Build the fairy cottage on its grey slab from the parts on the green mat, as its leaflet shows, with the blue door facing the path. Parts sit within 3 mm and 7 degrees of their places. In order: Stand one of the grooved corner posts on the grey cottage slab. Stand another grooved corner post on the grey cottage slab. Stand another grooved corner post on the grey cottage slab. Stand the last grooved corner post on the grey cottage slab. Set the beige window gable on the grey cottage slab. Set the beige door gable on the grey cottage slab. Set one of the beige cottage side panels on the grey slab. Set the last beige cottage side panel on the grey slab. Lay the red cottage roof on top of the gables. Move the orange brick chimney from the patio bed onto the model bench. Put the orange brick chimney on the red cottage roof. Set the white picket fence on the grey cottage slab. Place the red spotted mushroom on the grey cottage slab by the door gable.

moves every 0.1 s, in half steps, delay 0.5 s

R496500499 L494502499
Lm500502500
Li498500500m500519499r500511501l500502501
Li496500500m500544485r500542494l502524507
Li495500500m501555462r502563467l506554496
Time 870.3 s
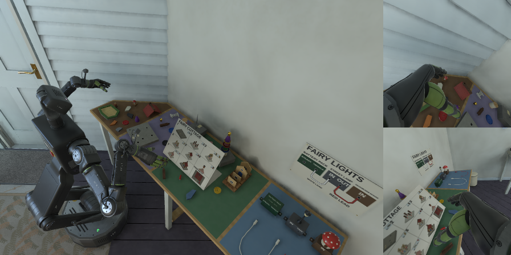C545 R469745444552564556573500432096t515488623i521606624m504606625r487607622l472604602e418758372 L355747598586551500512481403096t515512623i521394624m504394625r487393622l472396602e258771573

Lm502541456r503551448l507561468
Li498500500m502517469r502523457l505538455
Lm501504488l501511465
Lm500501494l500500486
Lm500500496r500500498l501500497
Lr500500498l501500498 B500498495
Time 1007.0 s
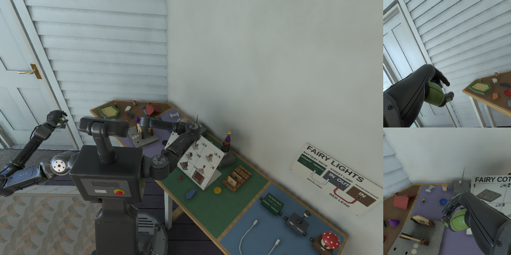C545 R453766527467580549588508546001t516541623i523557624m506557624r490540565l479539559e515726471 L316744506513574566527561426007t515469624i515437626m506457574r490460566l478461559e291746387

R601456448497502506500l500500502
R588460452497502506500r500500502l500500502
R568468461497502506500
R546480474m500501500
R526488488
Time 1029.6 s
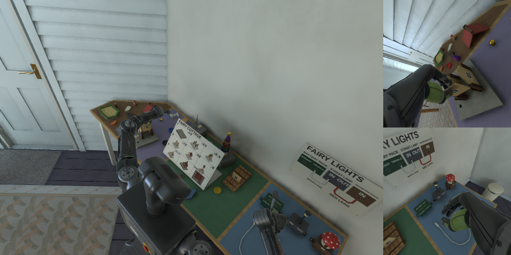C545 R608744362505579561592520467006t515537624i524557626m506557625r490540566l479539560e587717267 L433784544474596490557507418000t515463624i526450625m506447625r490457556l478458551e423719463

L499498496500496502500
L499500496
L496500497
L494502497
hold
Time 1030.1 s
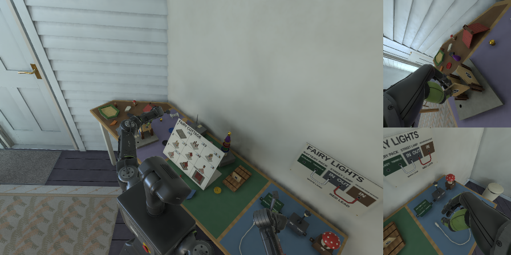C545 R608744362505579561592520467006t515537624i524557626m506557625r490540566l479539560e587717267 L433784544474596489557507418000t515462624i524449626m506447625r490457556l478458551e423719463

L496502497
L496502497
L498504498
L502504498
L502504498
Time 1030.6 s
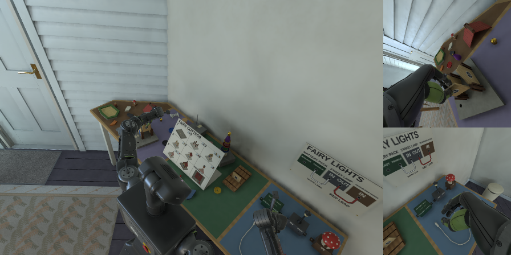C545 R608744362505579561592520467006t515537624i524557626m506557625r490540566l479539560e587717267 L432785544473596489559507419000t515462624i524449626m506447625r490457556l478458551e424719463

L502502498
hold
hold
hold
L499504496
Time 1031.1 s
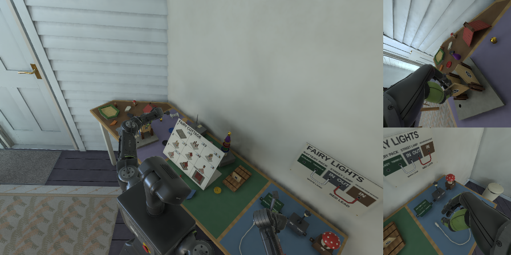C545 R608744362505579561592520467006t515537624i524557626m506557625r490540566l479539560e587717267 L432787544473596489559507419000t515462624i524449626m506447625r490457556l478458551e424720463

L499512496
L498522498
L498528498
L498532498502500498500
L500532498
L500532498
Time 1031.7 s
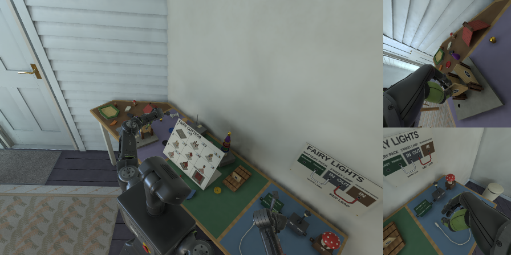C545 R608744362505579561592520467006t515537624i524557626m506557625r490540566l479539560e587717267 L432788544473596489559507419000t515462624i524449626m506447625r490457556l478458551e424720463

L500530498500498500500
L498526498
L500520498
L500512498
L499506496
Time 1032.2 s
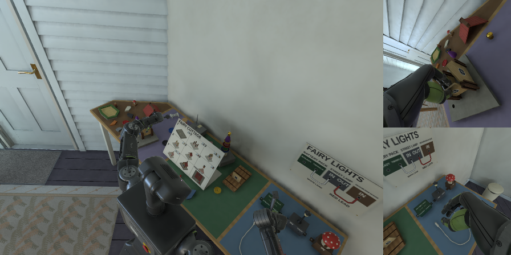C545 R608744362505579561592520467006t515537624i524557626m506557625r490540566l479539560e587717267 L432797544474596490559507419000t515462624i524449626m506447625r490457556l478458551e426724463

hold
hold
hold
L498498500500500500500
hold
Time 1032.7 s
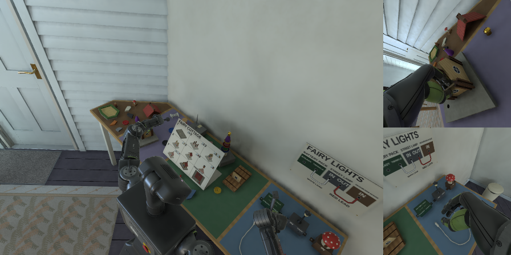C545 R608744362505579561592520467006t515537624i524557626m506557625r490540566l479539560e587717267 L432803544474596489560507420000t515462624i524449626m506447625r490457556l478458551e430728464

hold
hold
hold
hold
hold
hold
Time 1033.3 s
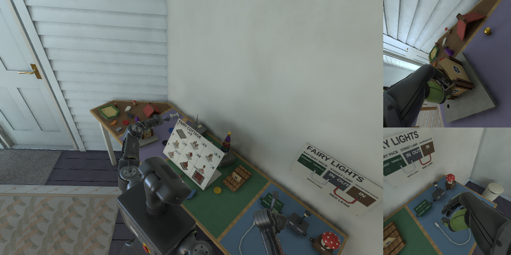C545 R608744362505579561592520467006t515537624i524557626m506557625r490540566l479539560e587717267 L432803544474596489560507420000t515462624i524449626m506447625r490457556l478458551e429728464

hold
Lt503483494i496510496m500506497
Lt501494498i499503499m500502499
Lt500501500i500499500m500499500
Lt500503500i501497500m500497500
Lt500503500m500497500
hold
L500496498i500496500m500498500r500500501l500500501
Lt501499500r500502504l501502503
Lt501501500i500495500m500497500r500501503l501503504
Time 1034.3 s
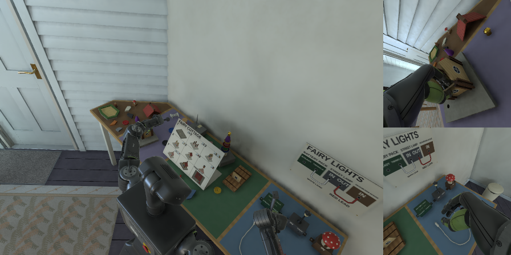C545 R608744362505579561592520467006t515537624i524557626m506557625r490540566l479539560e587717267 L432803544474596489560507420002t514463624i524448626m506446626r490457556l478458551e429728464

Lm500497500r500502506l500501503
Lr500500504l500501502
Li499499500r500500504l500500502
Lt500502500i499498500m500498500r500500502
Lr500500502l500500502
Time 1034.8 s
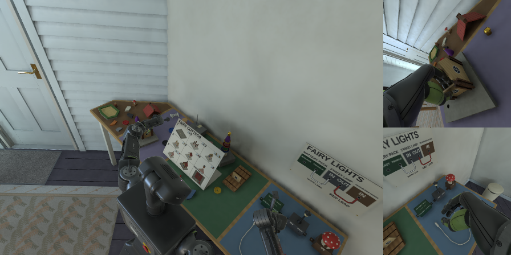C545 R608744362505579561592520467006t515537624i524557626m506557625r490540566l479539560e587717267 L432803544474596489560507420008t514466624i524443626m506442625r490458557l478458552e429728464

Lr500500502
Ll501500502
Lr500501501
L499486496
L501472496l500500501
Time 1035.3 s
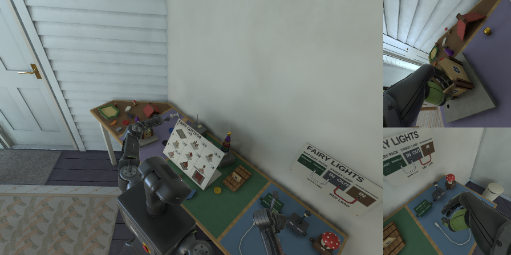C545 R608744362505579561592520467006t515537624i524557626m506557625r490540566l479539560e587717267 L432803544474596489560507420014t515468624i523439626m506438625r490459564l478460556e429728464

L511452495500502498500
L523438493500506498500
L540424488498508498500
L559418484498510498500
L574416480500512498500
L584418478498512498500i500499500m500499500e518460501
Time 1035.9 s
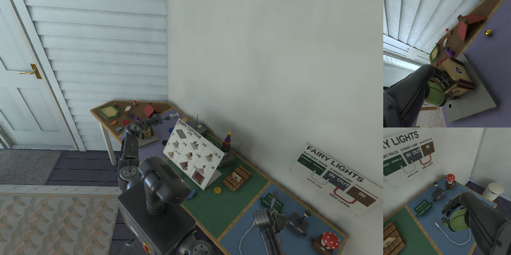C545 R608744362505579561592520467006t515537624i524557626m506557625r490540566l479539560e587717267 L432799544474596489559507420016t515469624i523438626m506438625r490460566l479461559e428727464

L588416476498514498500
L589418472498516498500t500501500
L589422470498516498500
L591424469499516496500
L592426467499516496500
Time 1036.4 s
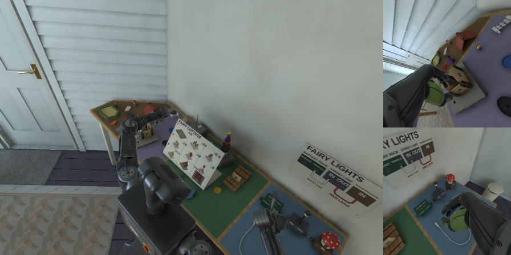C545 R608744362505579561592520467006t515537624i524557626m506557625r490540566l479539560e587717267 L447779540475597491552506415016t515469624i523438626m506438625r490460566l479461559e425718463

L592430465499516496500i500499500
L594432463499518496500e549466497
L595436459498518498500t500501500m500499500e553464494
L595438457499518496500
L595444455499518496500
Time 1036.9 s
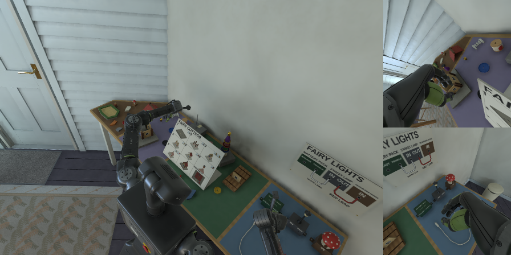C545 R608744362505579561592520467006t515537624i524557626m506557625r490540566l479539560e587717267 L472758534477597494539503408018t515470624i523437626m506437625r490460566l479461559e432709464

L596448453499520496500
L596452449499520496500
L599456448499520496500e566474479
L601462444499522496500
L600470440499524494500
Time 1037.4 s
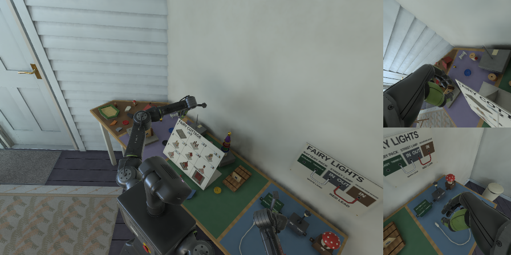C545 R608744362505579561592520467006t515537624i524557626m506557625r490540566l479539560e587717267 L498742524480598496524501403019t515470624i523436626m506436625r490460566l479461559e445701463

L598478439499524494500
L598488437497524493500
L598498435497526495500e565496469
L595508433499526496500
L593516433499526494500
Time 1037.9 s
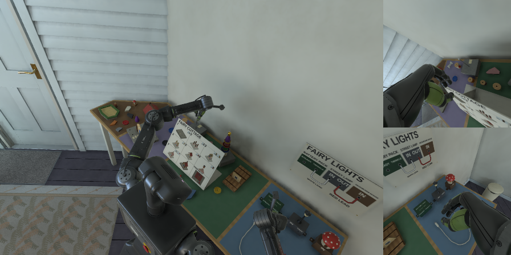C545 R608744362505579561592520467006t515537624i524557626m506557625r490540566l479539560e587717267 L526730510482598499504499400020t515471624i523436626m506436625r490460566l479461559e462695459

L588530434499526494500
L584540433499528494500
L578554435497528493500e542528478
L574564438497528492500e539532481
L565572443497526492500e535538485
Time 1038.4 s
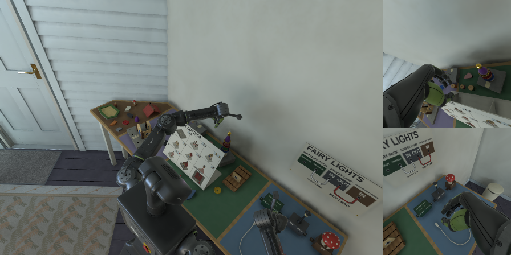C545 R608744362505579561592520467006t515537624i524557626m506557625r490540566l479539560e587717267 L553730493487599500481498402020t515471624i523436626m506436625r490460566l479461559e478693452

L558582446499526494500
L552592451499526494500
L545598456497524493500
L536602461497522493500
L531604466499522494500
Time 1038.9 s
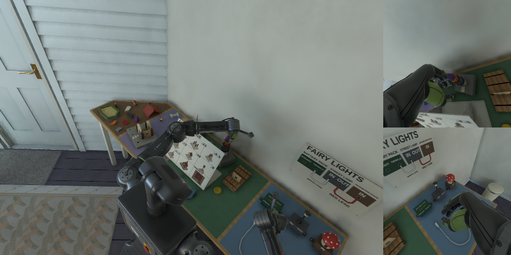C545 R608745362505579561592520467006t515537624i524557626m506557625r490540566l479539560e587717267 L576744475492600501456498410020t515471624i523436626m506436625r490460566l479461559e491700446

L524598473499520494500e516556486
L517582480499516496500e514544484
L508556487499512496500
L503536490
L500516498500502498500
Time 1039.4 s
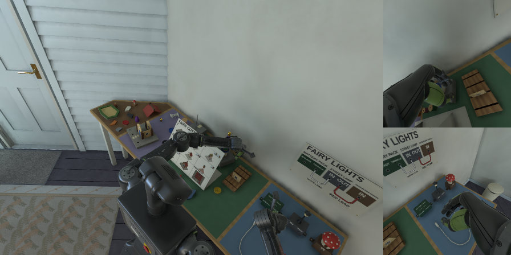C545 R608744362505579561592520467006t515537624i524557626m506557625r490540566l479539560e587717267 L590770463497600500437498422020t515471624i523436626m506436625r490460566l479461559e497715443

L498502500
L496498499
L496498499500500500500
hold
hold
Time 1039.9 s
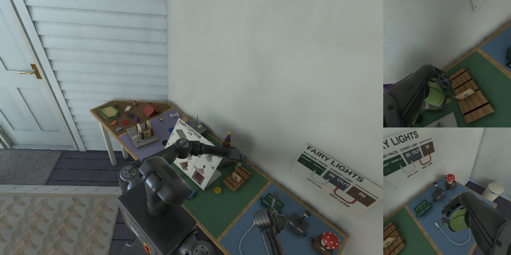C545 R608744362505579561592520467006t515537624i524557626m506557625r490540566l479539560e587717267 L594788459500600500429500430020t515471624i523436626m506436625r490460566l479461559e499726440

hold
hold
hold
L492498501
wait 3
L496504497
L497516493
L497532490
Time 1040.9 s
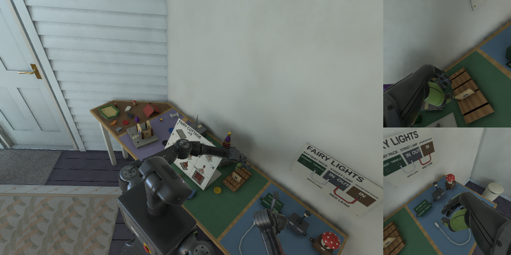C545 R608744362505579561592520467006t515537624i524557626m506557625r490540566l479539560e587717267 L594788459500600500428500430020t515471624i523436626m506436625r490460566l479461559e499726440

L498544488
L498550488
L495552489
L497542493
L496534497
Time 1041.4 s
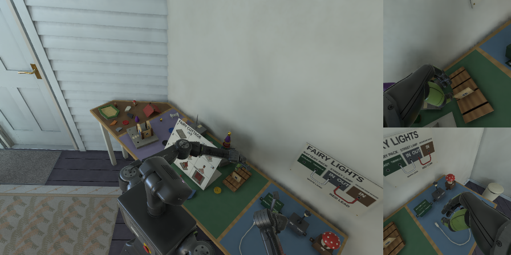C545 R608744362505579561592520467006t515537624i524557626m506557625r490540566l479539560e587717267 L594791458500600500428500430020t515471624i523436626m506436625r490460566l479461559e499727440

L496522499
L496510499
L496502499
hold
Lt500495500i500506500m500505500
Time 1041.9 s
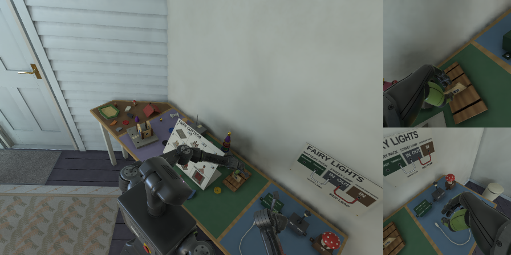C545 R608744362505579561592520467006t515537624i524557626m506557625r490540566l479539560e587717267 L594804456500600500428500430020t515471624i523436626m506436625r490460566l479461559e501735437

hold
Li500507499m500505499
Lt500496500i500507499m500506499
Lt500496500i500506500m500505500
Lt500496500i500505500
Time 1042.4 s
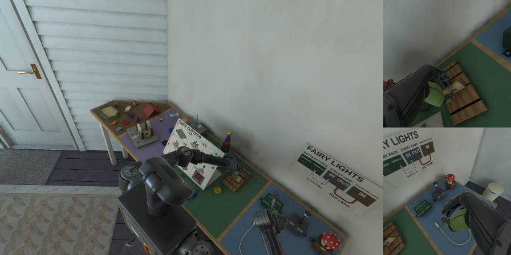C545 R608744362505579561592520467006t515537624i524557626m506557625r490540566l479539560e587717267 L594806456500600500428500430019t515470624i523436626m506436625r490460566l479461559e501737435

Lt500501500i500500499m500504500
Lt500498500i500503499m500501500
Lt501490497i499506498m500503498r500500499l500500499
Lt502482493i498509497m500506496r500500497l500500497
Lt502478491i497511496m499508495l501500497
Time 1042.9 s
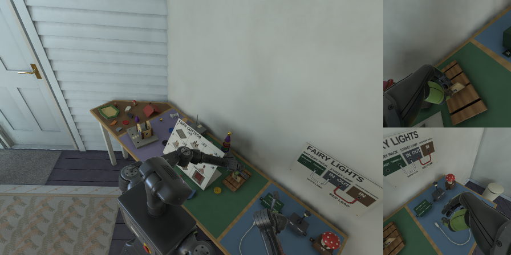C545 R608744362505579561592520467006t515537624i524557626m506557625r490540566l479539560e587717267 L594806456500600500428500430004t515464624i524446626m506445625r490460566l479461559e501737436

Lm499508496r500500497
Li497512495r500500497l501499498
Ll500500498
Lr500500497l500500498
Lr500500497l500500498
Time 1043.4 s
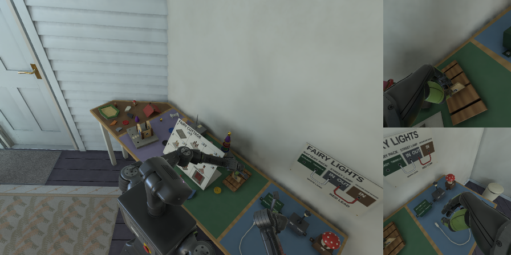C545 R608744362505579561592520467006t515537624i524557626m506557625r490540566l479539560e587717267 L594806456500600500428500430000t515462624i524447626m506447624r490460564l478461557e501737436

L496492499
L496488499r500499498l500499498
L496478499
L496468497
L496458487500498500500r499499499l500499499
L494450475
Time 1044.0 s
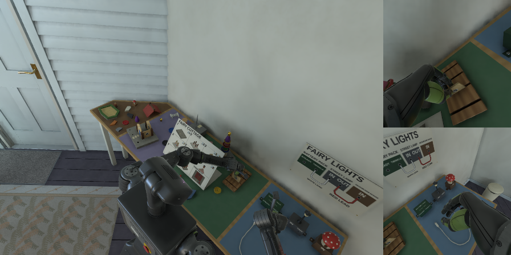C545 R608744362505579561592520467006t515537624i524557626m506557625r490540566l479539560e587717267 L594806456500600500428500430000t515462624i525448626m506447624r490460559l479460554e501737436

L491444452500498500500
L485438433498496500500t503479492r500499499
L473432421498494500500
L459428419498492502500
L438432438498490502500
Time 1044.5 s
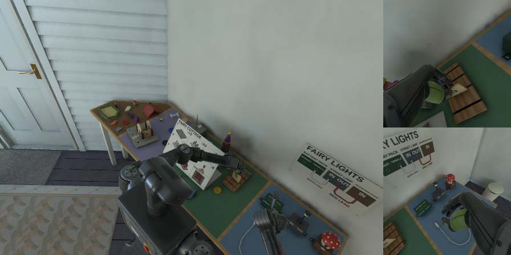C545 R608744362505579561592520467006t515537624i524557626m506557625r490540566l479539560e587717267 L594800455500600500429500430000t515462624i525448625m506447625r490459557l478459552e500733438

L420438464498490502500
L401448498496490501500
L391460525495492503500e423472556
L386470546497492504500e411476556
L385478556497494504500e399484552
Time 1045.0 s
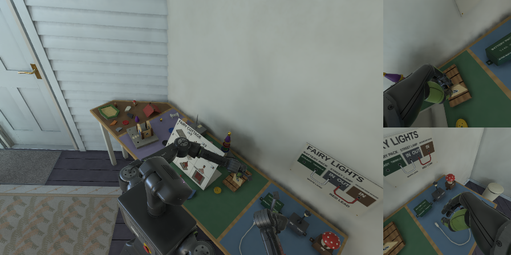C545 R608744362505579561592520467006t515537624i524557626m506557625r490540566l479539560e587717267 L589784438500600499432500426000t515462624i525448625m506447625r490458556l478458551e497724442

L388486563498494502500e390492547
L389490567498494502500e385498538
L391490571498496502500t504479492i495512495r500499499e383496527
L391494571498496502500e378500519
L391494571498496502500e376502508
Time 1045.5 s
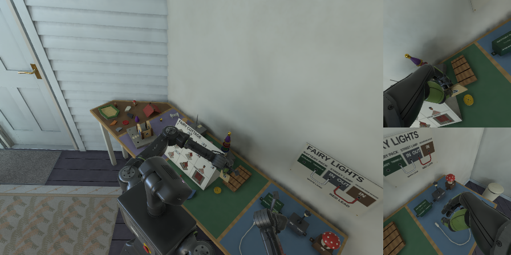C545 R608744362505579561592520467006t515537624i524557626m506557625r490540566l479539560e587716267 L563771438500600497439498421000t515462624i525448625m506447625r490458556l478458551e479717456

L393494569500496502500e377500498
L404494561500496502500e392500490
L418494551
L440496538
L462498525500498502500
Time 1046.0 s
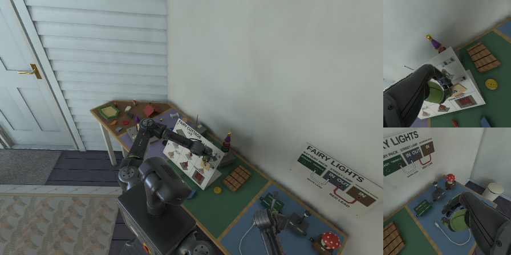C545 R608744362505579561592520467006t515537624i524557626m506557625r490540566l479539560e587717267 L534769455499600495442496418000t515462624i523448626m506447625r490457556l478458551e448715465

L482498510
hold
hold
hold
hold
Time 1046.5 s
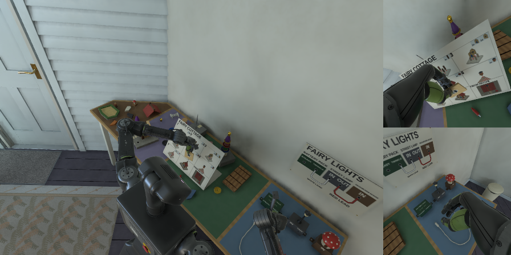C545 R608744362505579561592520467006t515537624i524557626m506557625r490540566l479539560e587717267 L511768471499600495445495417000t515462624i523448626m506447625r490457556l478458551e421716462

L498498500
L500498500
hold
hold
hold
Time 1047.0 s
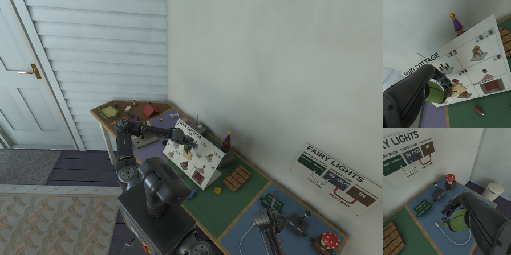C545 R608744362505579561592520467006t515537624i524557626m506557625r490540566l479539560e587717267 L509768472498600495445494417000t515462624i523448626m506447625r490457556l478458551e419716462

B500503503
B502513511
B503527522
L493502509498500498500 B504540533
B504549542
L489502506 B505554546
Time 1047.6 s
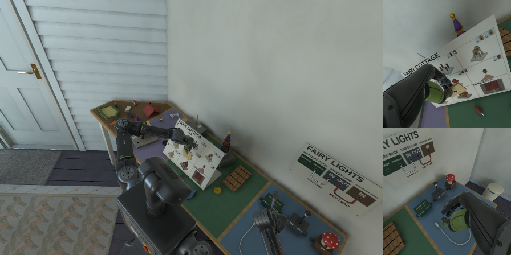C545 R608744362505579561592520467006t515537624i524557626m506557625r490540566l479539560e587717267 L509768472498600495445494416000t515462624i523448626m506447625r490457556l478458551e419716462

B505556547
B504553544
B503545538
B503534530
B503522519
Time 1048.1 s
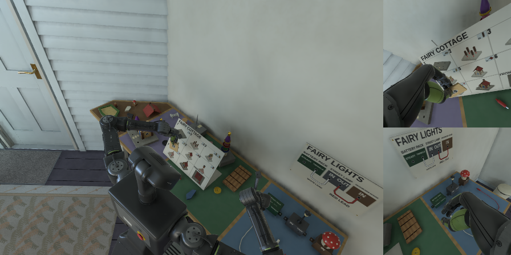C545 R592744392498579561595520477006t515537624i524557626m506557625r490540566l479539560e584717291 L482768490499600494455494411000t515462624i523448626m506447625r490457556l478458551e397716468

B501509508
hold
hold
hold
hold
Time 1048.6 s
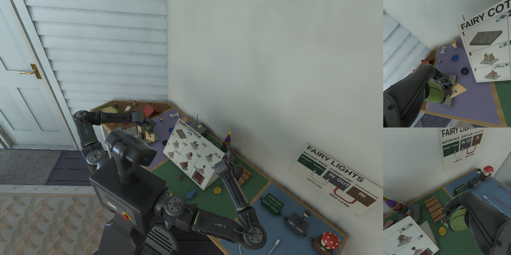C545 R566744426490579560598519491006t515537624i524557626m506557625r490540566l479539560e572717326 L443768507501600494468494405000t515462624i523448626m506447625r490457556l478458551e361716474

Lt503480492i498512495
hold
hold
hold
hold
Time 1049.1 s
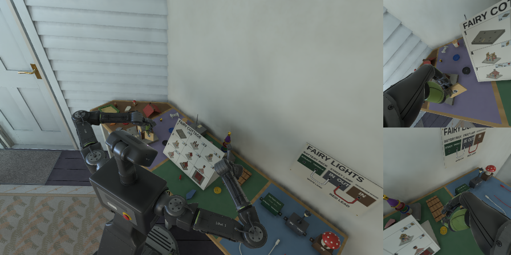C545 R567745426489579560598520491006t515537624i524557626m506557625r490540566l479539560e571717329 L444768507500600494468495405000t515462624i523448626m506447625r490457556l478458551e358716474

L499494510500496500500
L496492528500492500500
L491488549502486500500
R498498500 L486484567502480500500
L479480586502472500500
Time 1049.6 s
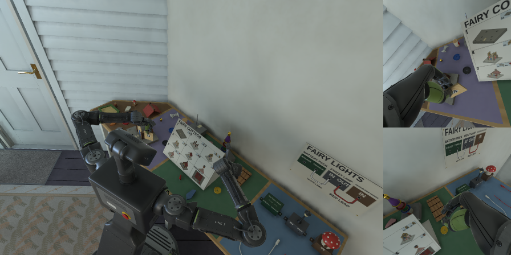C545 R566744427489579560598520491006t515537624i524557626m506557625r490540566l479539560e571717329 L443768508500600494468494405000t514462624i524448626m506447625r490457556l478458551e358716474

L473478601502468500500
L466482606504466501500
L460490605504466501500e532492515
L453500602504462503500
L449510598504460503500
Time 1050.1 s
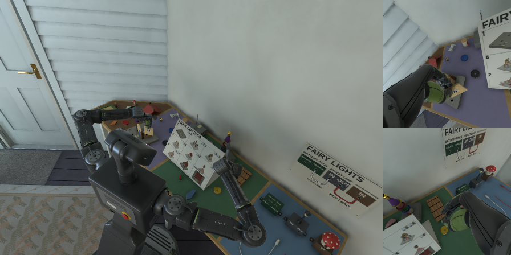C545 R566744427489579560598520491006t515537624i524557626m506557625r490540566l479539560e571717329 L441765520501600495481495402000t514462624i524448626m506447625r490457556l478458551e361716476

L451532584504456501500
L458548569506456501500
L467556548506460503500
L476558529504464503500
L486548512504474501500
